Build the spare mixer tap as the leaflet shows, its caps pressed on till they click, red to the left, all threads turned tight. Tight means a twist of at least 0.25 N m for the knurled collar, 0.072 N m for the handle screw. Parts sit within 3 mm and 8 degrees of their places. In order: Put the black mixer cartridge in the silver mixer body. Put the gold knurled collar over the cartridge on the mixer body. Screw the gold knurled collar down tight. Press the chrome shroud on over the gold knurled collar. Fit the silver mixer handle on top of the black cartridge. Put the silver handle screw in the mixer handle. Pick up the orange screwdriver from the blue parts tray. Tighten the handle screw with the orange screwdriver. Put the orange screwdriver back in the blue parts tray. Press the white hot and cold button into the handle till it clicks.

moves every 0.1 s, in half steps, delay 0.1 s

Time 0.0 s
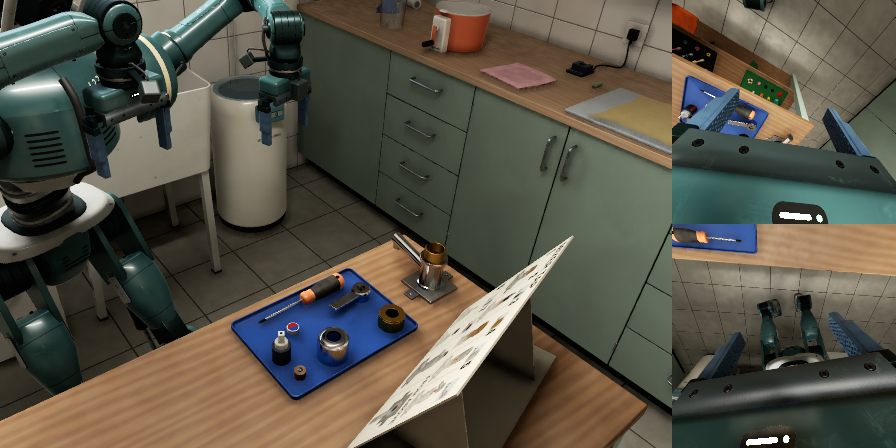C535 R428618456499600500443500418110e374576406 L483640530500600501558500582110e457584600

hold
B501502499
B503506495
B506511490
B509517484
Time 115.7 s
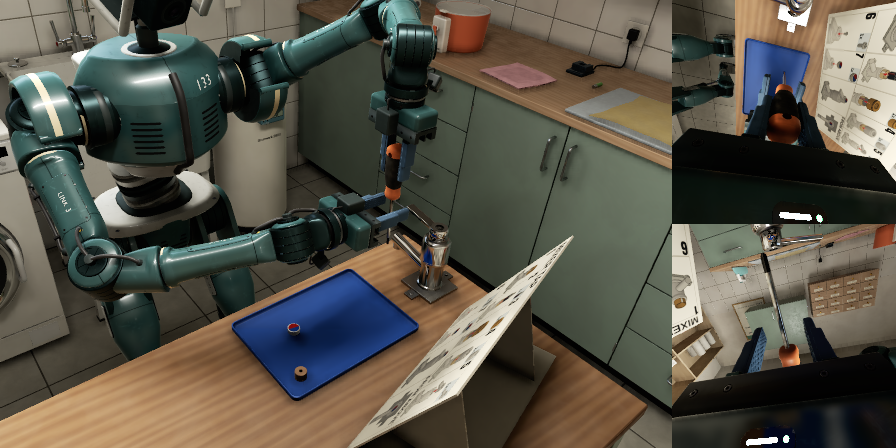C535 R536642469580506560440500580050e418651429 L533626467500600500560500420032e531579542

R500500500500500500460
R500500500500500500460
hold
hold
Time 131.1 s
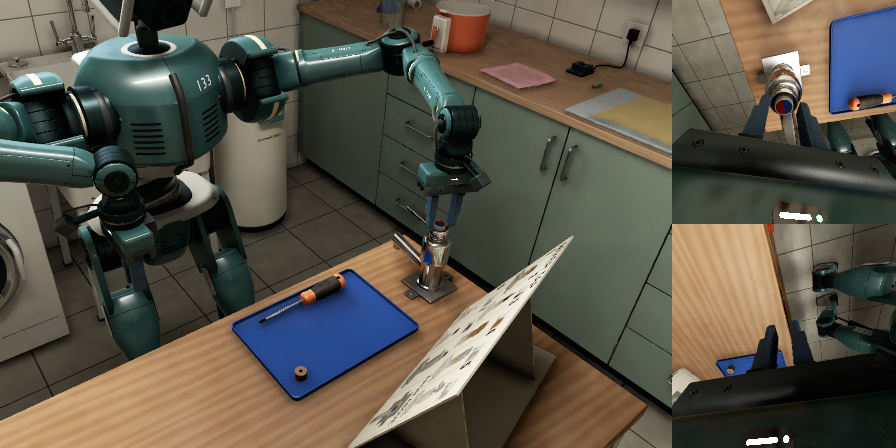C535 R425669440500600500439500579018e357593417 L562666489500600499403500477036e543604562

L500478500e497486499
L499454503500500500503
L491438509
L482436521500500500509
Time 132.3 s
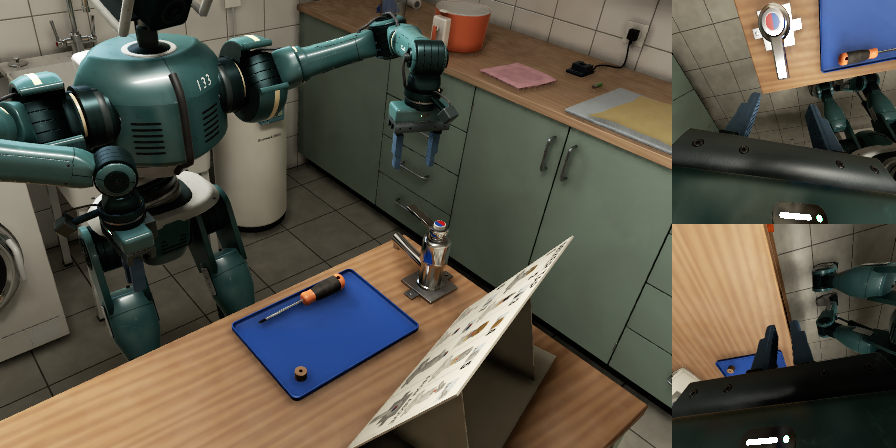C535 R425669440500600500439500579018e357593417 L547644509501600500403501477060e538602583

hold
hold
hold
hold
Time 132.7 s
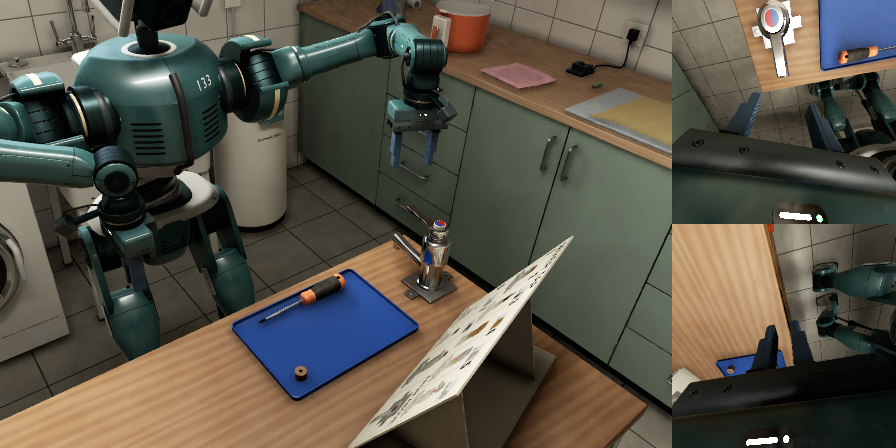C535 R425669440500600500439500579018e357593417 L547644509500600500403500477060e538602583

hold
hold
hold
hold
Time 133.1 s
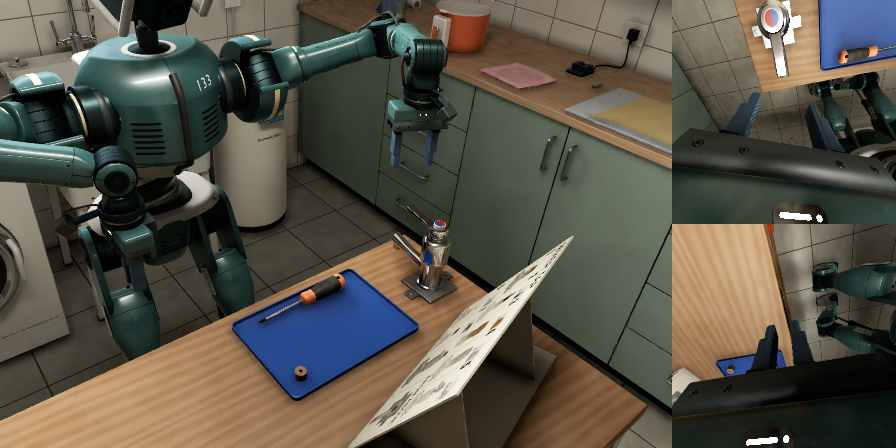C535 R425669440500600500439500579018e357593417 L547644509500600500403500477060e538602583

hold
hold
hold
hold
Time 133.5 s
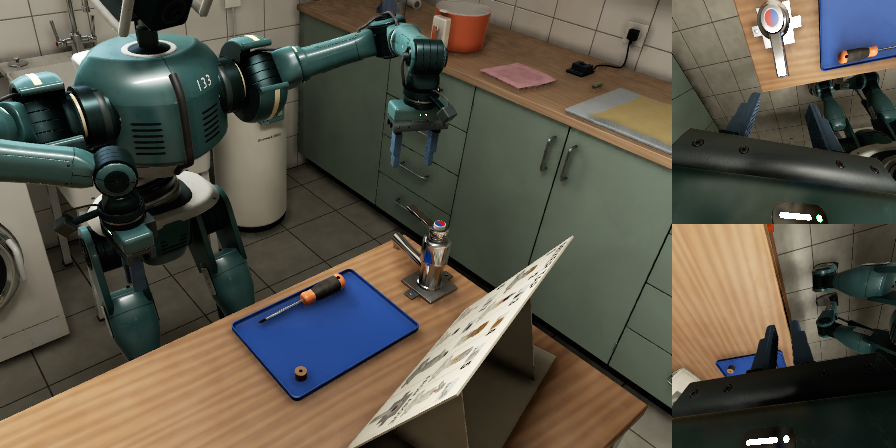C535 R425669440500600500439500579018e357593417 L547644509500600500403500477060e538602583

done
